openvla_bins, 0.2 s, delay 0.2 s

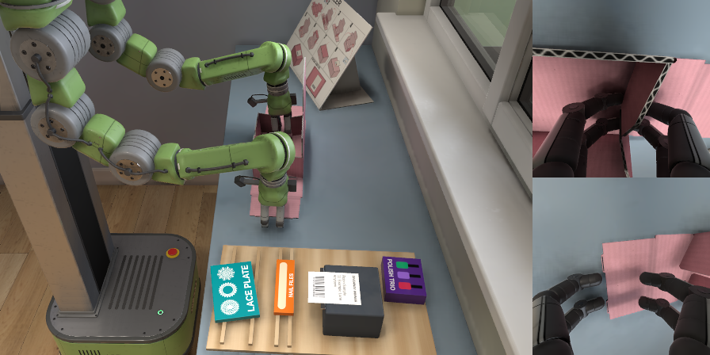R 21 79 1276, 3 53 85, 9 -85 52, 46, tips 18 -31 131, 18 31 130, -18 31 131, -18 -31 131. L 53 -129 1529, 13 77 63, 5 -64 77, 0, tips 15 10 132, 18 -4 137, -18 -4 135, -18 10 137. Base. Camera 1623, 0 -77 -64

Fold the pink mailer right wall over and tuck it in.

129 122 134 129 129 128 93 128 128 128 128 128 128 128 128 128 128 128 128 128 128 128 128 128 128 0 128 128 128 128 128 128 128 128 128 128 128 128 128 128 128
